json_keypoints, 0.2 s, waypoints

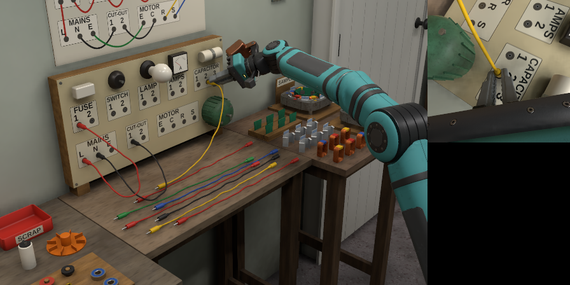R 895 -639 212, 92 10 -39, 26 59 76, 10. Base. Camera 294 852 723, 34 -84 -41, -93 -37 -3
{"arm": {"points": [784.8, -651.4, 258.2, 890.8, -647.9, 200.1, 898.5, -630.0, 223.1]}, "base": [0.0, 0.0, 0.000]}

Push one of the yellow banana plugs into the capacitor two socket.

{"arm": {"points": [792.7, -653.0, 256.5, 900.4, -647.4, 203.0, 905.6, -635.5, 218.4]}, "base": [0.1, -0.1, 0.000]}
